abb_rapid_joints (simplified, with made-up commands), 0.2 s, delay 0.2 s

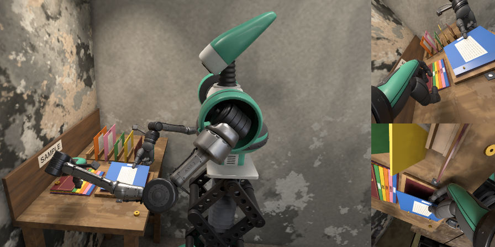R joints 2 32 -24 123 50 -73 143, 386 -38 916, 30 92 -26, -2 -27 -96, 0, tips 15 41 124, 26 51 125, 5 53 125, -10 43 56, -22 42 51. L joints 42 27 -24 72 84 -81 -68, 544 136 949, 5 -26 -96, -15 95 -26, 17, tips 17 -25 106, 17 -70 108, 6 -43 75, -10 -40 66, -21 -39 60. Torso joints 333. Base. Camera 144 908 1500, 2 -94 -35, -100 -4 6
T_ROB_R: MoveAbsJ [2.2,32.0,-24.0,122.9,49.6,-73.2,142.5], v10, fine, tool0;
T_ROB_R: g_MoveTo 0.0;
T_ROB_R: Set_thumb [14.8,40.5,124.1];
T_ROB_R: Set_index [25.7,51.1,124.7];
T_ROB_R: Set_middle [4.9,52.9,124.9];
T_ROB_R: Set_ring [-10.0,43.5,55.7];
T_ROB_R: Set_little [-21.9,42.0,50.8];
T_ROB_L: MoveAbsJ [41.7,26.6,-23.9,72.3,84.0,-80.9,-67.6], v10, fine, tool0;
T_ROB_L: g_MoveTo 17.0;
T_ROB_L: Set_thumb [16.8,-24.5,106.5];
T_ROB_L: Set_index [16.9,-69.5,107.7];
T_ROB_L: Set_middle [6.0,-43.4,74.5];
T_ROB_L: Set_ring [-9.7,-40.4,66.4];
T_ROB_L: Set_little [-20.8,-39.5,59.8];
Set_torso [333.3];
Set_base [0.0,0.0,0.0];

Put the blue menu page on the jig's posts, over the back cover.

T_ROB_R: MoveAbsJ [2.2,32.4,-23.8,123.1,49.6,-73.6,142.6], v20, fine, tool0;
T_ROB_R: g_MoveTo 0.3;
T_ROB_R: Set_thumb [15.5,40.7,124.0];
T_ROB_R: Set_index [25.9,51.4,124.5];
T_ROB_R: Set_middle [4.9,51.9,124.9];
T_ROB_R: Set_ring [-10.4,43.1,55.7];
T_ROB_R: Set_little [-21.5,42.0,50.7];
T_ROB_L: g_MoveTo 17.2;
T_ROB_L: Set_index [17.0,-70.2,107.6];
T_ROB_L: Set_middle [6.0,-43.4,74.6];
T_ROB_L: Set_ring [-9.7,-40.6,66.5];
T_ROB_L: Set_little [-20.5,-39.5,59.9];
Set_base [0.2,0.1,0.0];
